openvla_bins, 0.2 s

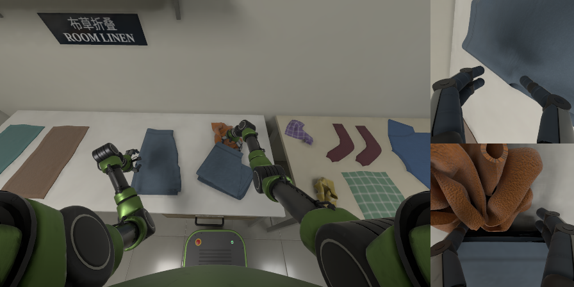R 109 17 1035, -1 57 82, 90 37 -25, 116, tips 0 -67 145, 12 65 147, -12 65 147. L -457 93 888, 0 -9 100, 26 96 8, 61, tips 0 39 145, 12 -38 147, -12 -38 146. Base. Head 0 55. Camera 1682, 0 -57 -82

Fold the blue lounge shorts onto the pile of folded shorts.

128 128 128 128 128 128 232 128 128 128 128 128 128 128 128 128 128 128 128 128 128 128 124 128 128 128 128 128 128 128 128 128 128 128 128 128 128
